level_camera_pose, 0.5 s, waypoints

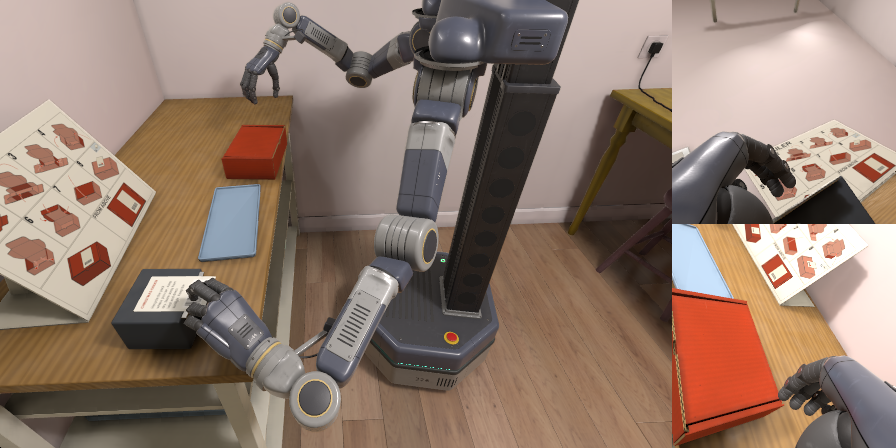R -229 403 1136, -2 100 -2, -75 -3 -66, 63, tips 15 8 124, 21 86 126, 4 85 126, -13 86 121, -27 89 109. L -217 472 379, -73 42 53, 35 91 -25, 32, tips 15 -23 124, 24 -70 125, 6 -71 126, -10 -40 66, -22 -39 60. Base. Camera 1310, -1 63 78, 100 2 0
R443601534498600498425497434063t500500500i500500500m500500500r500500500l500500500 L446618345427542553535591475032t500500500i500500500m500500500r500500500l500500500 B500500500

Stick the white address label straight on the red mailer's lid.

R443601534498600498425497434062l500501500 L443618346427543553535591475030t500498501i500502501m500503500
